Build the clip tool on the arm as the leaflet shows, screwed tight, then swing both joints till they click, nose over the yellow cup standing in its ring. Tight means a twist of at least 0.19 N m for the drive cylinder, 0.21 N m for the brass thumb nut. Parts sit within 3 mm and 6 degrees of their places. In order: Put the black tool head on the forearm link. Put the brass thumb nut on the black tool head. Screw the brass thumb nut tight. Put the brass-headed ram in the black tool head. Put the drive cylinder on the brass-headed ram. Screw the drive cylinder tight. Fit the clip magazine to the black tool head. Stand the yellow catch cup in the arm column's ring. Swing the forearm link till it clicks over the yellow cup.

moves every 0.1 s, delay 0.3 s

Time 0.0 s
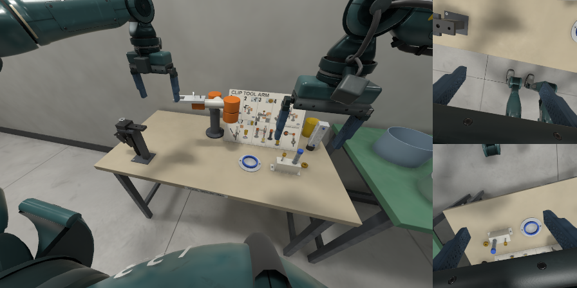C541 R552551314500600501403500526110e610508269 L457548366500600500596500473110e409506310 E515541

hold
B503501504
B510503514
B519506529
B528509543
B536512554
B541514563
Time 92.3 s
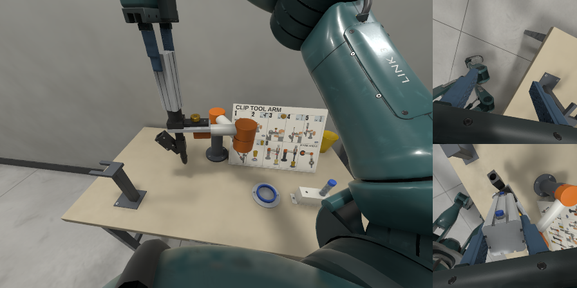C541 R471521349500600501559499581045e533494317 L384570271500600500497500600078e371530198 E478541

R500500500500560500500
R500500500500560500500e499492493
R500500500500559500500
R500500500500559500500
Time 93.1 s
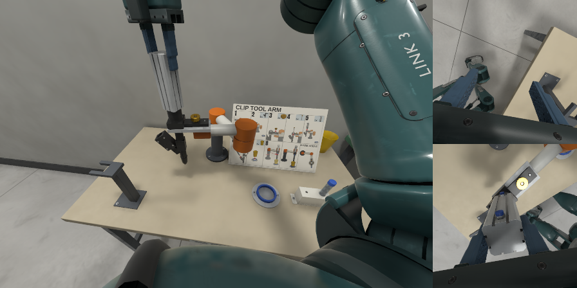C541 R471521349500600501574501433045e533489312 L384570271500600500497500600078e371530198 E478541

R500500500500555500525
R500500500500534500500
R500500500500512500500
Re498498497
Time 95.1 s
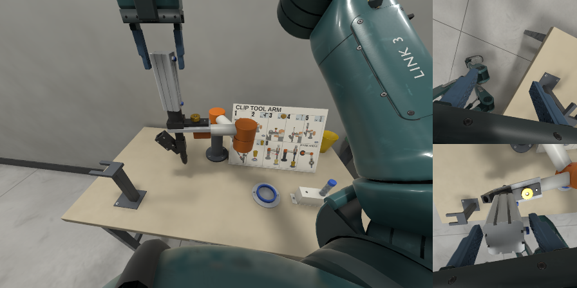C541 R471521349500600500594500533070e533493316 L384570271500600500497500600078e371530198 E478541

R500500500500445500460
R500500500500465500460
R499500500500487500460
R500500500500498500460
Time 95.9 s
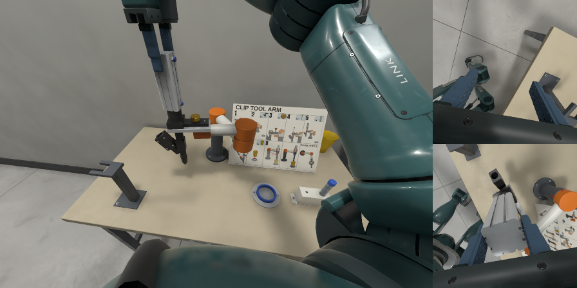C541 R471521349500600501525499597045e533496318 L384570271500600500497500600078e371530198 E478541

R500500500500547500500
R500500500500558500500
R500500500500560500500
R500500500500559500500
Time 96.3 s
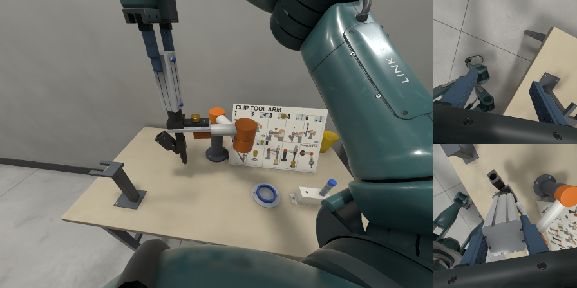C541 R471521349500600501549499587045e533494317 L384570271500600500497500600078e371530198 E478541

R500500500500559500500
R500500500500560500500e500492493
R500500500500560500500
R500500500500559500500
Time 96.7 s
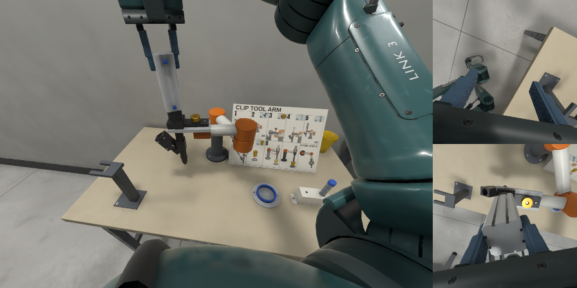C541 R471522349500600501599500517045e533492315 L384570271500600500497500600078e371530198 E478541

R500500500500559500500
R500500500500560500500
R500500500500560500500
R500500500500560500500
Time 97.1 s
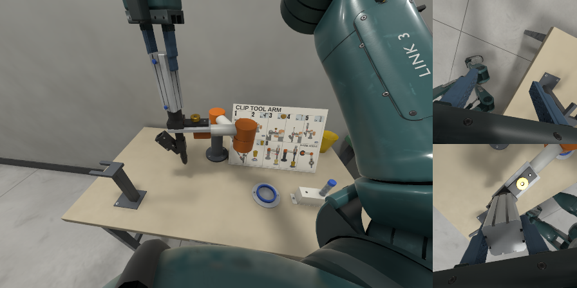C541 R471522349500600501575500434045e533489313 L384570271500600500497500600078e371530198 E478541

R500500500500555500500
R500500500500534500500
R500500500500512500500
hold
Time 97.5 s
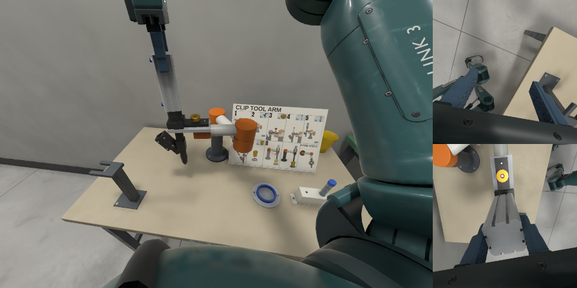C541 R471522349500600501495501400045e533487310 L384570271500600500497500600078e371530198 E478541

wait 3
R499500500
hold
R499501500
hold
hold
R499501500500500500525
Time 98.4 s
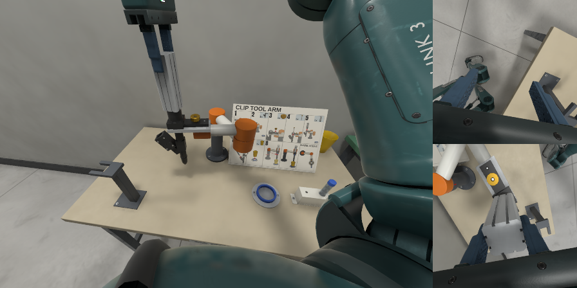C541 R471522349500600501475501403045e532487310 L384570271500600500497500600078e371530198 E478541

hold
hold
hold
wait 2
R500499500500487500500
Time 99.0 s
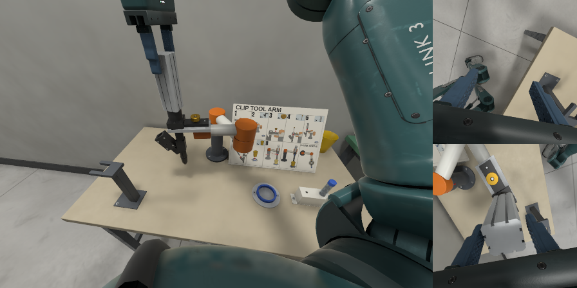C541 R471522349500600501475501403069e532487310 L384570271500600500497500600078e371530198 E478541

R500499500500463500500e500502502
R500500501500446500500
R500500500500441500500
R500500500500441500500
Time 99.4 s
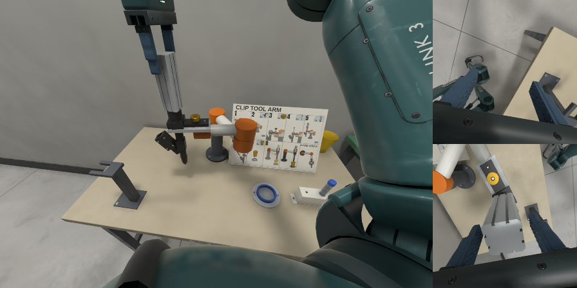C541 R471522349500600501500501400070e532487310 L384570271500600500497500600078e371530198 E478541

R500500500500441500500
R501500500500440500500
R500501500500440500500
R500500500500441500500
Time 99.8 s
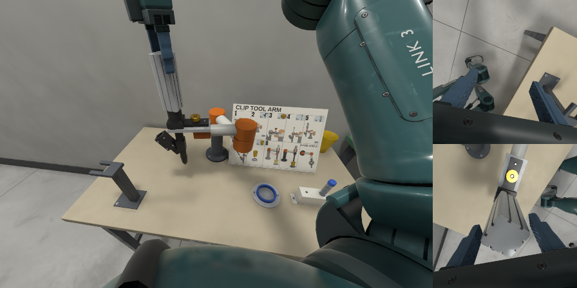C541 R471522349500600501570500429070e533490313 L384570271500600500497500600078e371530198 E478541

R500500500500441500500e500503503
R500500500500440500500
R500500500500440500500
R500500501500441501500
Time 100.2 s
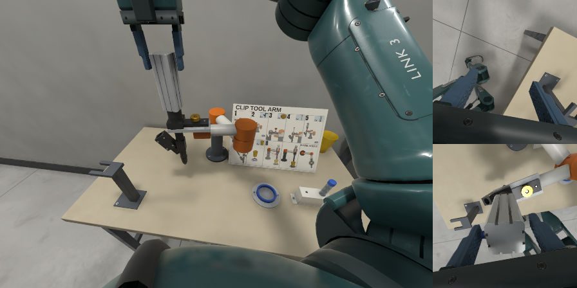C541 R471522349500600500599500511070e533493316 L384570271500600500497500600078e371530198 E478541

R500500500500441501500
R500500500500454500460
R500500500500477500460
R500500500500494500460
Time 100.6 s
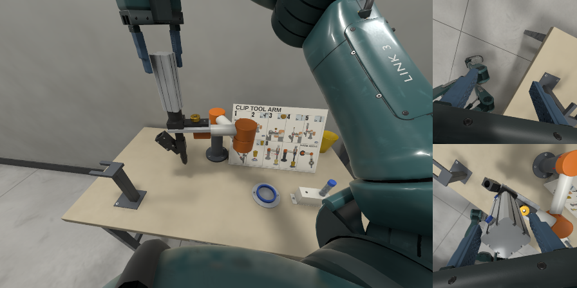C541 R471522349500600500554500584070e533495318 L384570271500600500497500600078e371530198 E478541

R500500500500500500460
R500500500500501500460
R500500500500500500460
R500500500500500500490
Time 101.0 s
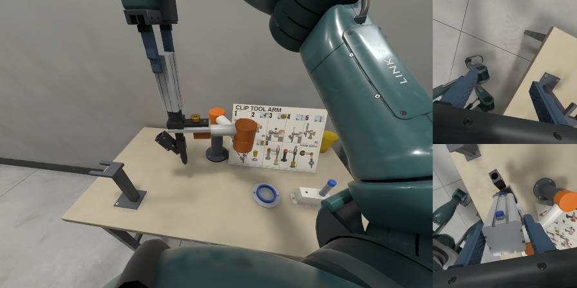C541 R471522349500600500525500597047e533496318 L384570271500600500497500600078e371530198 E478541

R500500500500500500490
R500500500500514500490
R499500500500538500500
R499500500500554500500e500493494
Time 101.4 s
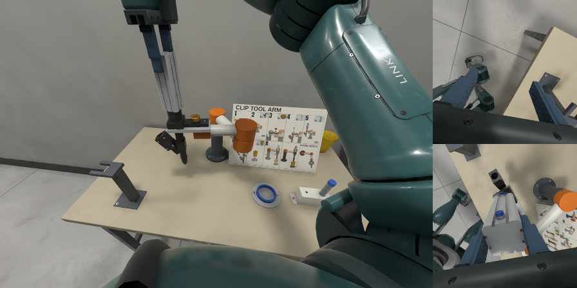C541 R471522349500600500525500597045e533496318 L384570271500600500497500600078e371530198 E478541

R500500500500558500500
R500500499500559500500
R500500499500560500500
R500500499500560500500
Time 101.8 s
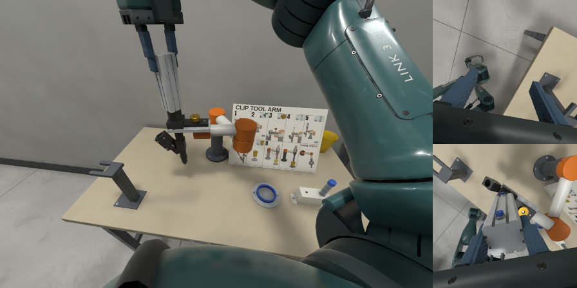C541 R471522349500600500587500548045e533493316 L384570271500600500497500600078e371530198 E478541

R499500500500559500500
R499500500500559500500
R499500500500560500500
R500500500499560500500e497492492
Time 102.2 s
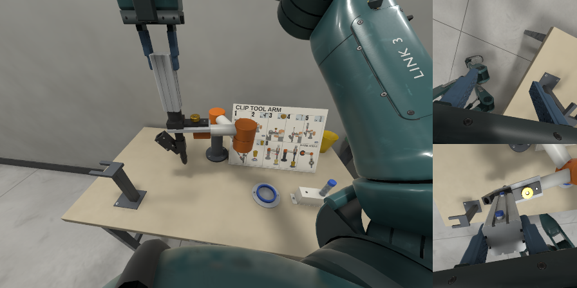C541 R471522349500600501596500472045e533491314 L384570271500600500497500600078e371530198 E478541

R500500500499560500500
R500500500500559499500
R500500500500559499500
R500500500499546500525
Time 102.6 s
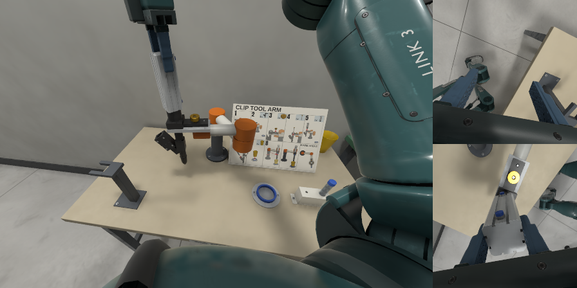C541 R471522349500600501538501408045e533488311 L384570271500600500497500600078e371530198 E478541

R500500500499522500500
hold
R500501500500500499500
hold
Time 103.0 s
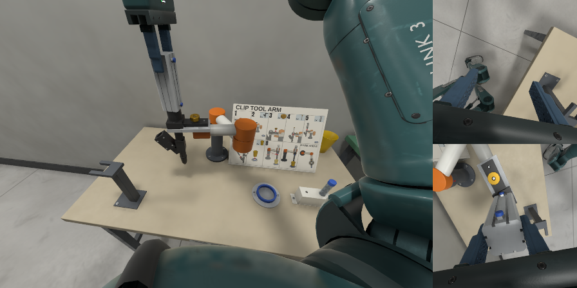C541 R471522349499600501476500403054e532486310 L384570271500600500497500600078e371530198 E478541

hold
R501500500500487500500
R501500500500463500500
R500500500500446500500
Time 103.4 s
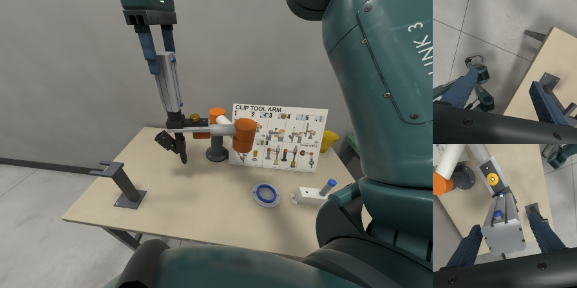C541 R471522349500600501475501403070e532486309 L384570271500600500497500600078e371530198 E478541

R500500500500441500500
R500500500500440500500
R500500500500440500500
R500500500500441500500
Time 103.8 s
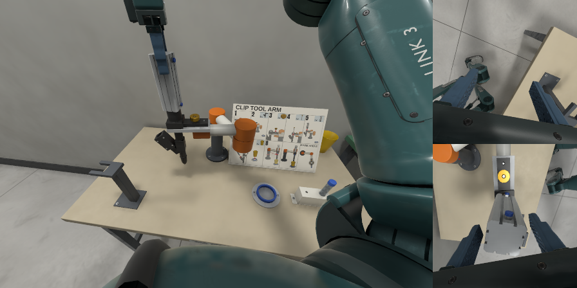C541 R471522349500600501544501410070e533489312 L384570271500600500497500600078e371530198 E478541

R500500500500441500500e501503503
R500500500500440500500
R500500500500441500500
R500500500500441500500
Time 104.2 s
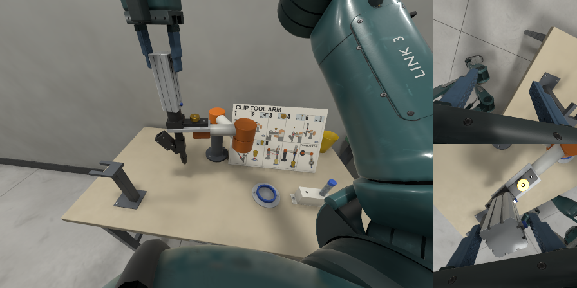C541 R471522349500600501599500489070e533491314 L384570271500600500497500600078e371530198 E478541

R500500500500440500500
R500500500500440500500
R500500500500441501500
R500500500500454500460
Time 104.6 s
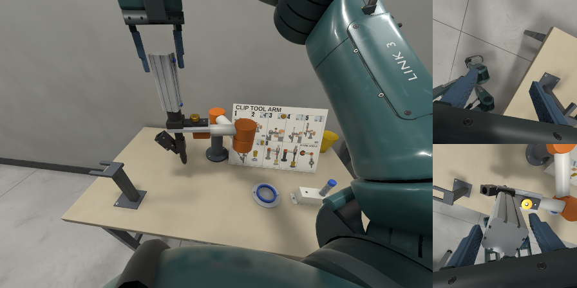C541 R471522349501600501578499563070e533494317 L384570271500600500497500600078e371530198 E478541

R500500500500477500460
R499500500500494500460
R500500500500500500460
R500500500500501500460
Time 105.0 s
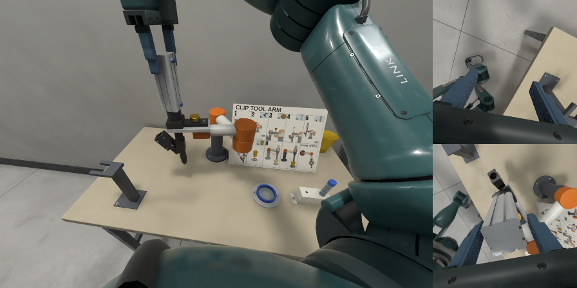C541 R471522349500600501525499597057e533496318 L384570271500600500497500600078e371530198 E478541

R500500500500501500490
R500500500500514500490
R500500500500537500490e500494496
R500500500500553500500
